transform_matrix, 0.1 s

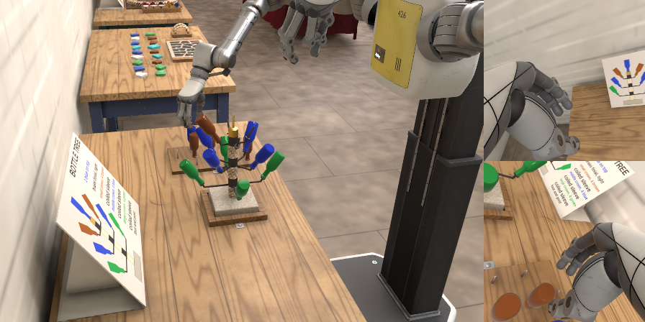R 644 -318 913, 0 0 -100, 70 71 0, 44, tips 14 20 134, 26 80 135, 7 81 136, -11 43 71. L 529 382 1345, 7 -16 -99, -91 -42 0, 39, tips 14 -23 134, 26 -78 136, 7 -78 136, -11 -43 71. Base. Camera 825 1168 1577, -20 -85 -48, -97 22 1
right matrix: -0.711 0.704 0.001 0.644 0.704 0.711 0.002 -0.318 0.001 0.002 -1.000 0.913; gripper: 0.044; thumb: 0.014 0.020 0.134; index: 0.026 0.080 0.135; middle: 0.007 0.081 0.136; ring: -0.011 0.043 0.071
left matrix: 0.417 -0.906 0.072 0.529 -0.893 -0.423 -0.156 0.382 0.172 0.000 -0.985 1.345; gripper: 0.039; thumb: 0.014 -0.023 0.134; index: 0.026 -0.078 0.136; middle: 0.007 -0.078 0.136; ring: -0.011 -0.043 0.071
base: 0.000 0.000 0.000

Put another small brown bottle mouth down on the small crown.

right matrix: -0.711 0.704 0.001 0.644 0.704 0.711 0.003 -0.317 0.002 0.002 -1.000 0.907; thumb: 0.013 0.020 0.134; ring: -0.011 0.044 0.070
left matrix: 0.417 -0.906 0.073 0.529 -0.893 -0.423 -0.155 0.382 0.171 0.000 -0.985 1.345; ring: -0.011 -0.044 0.071
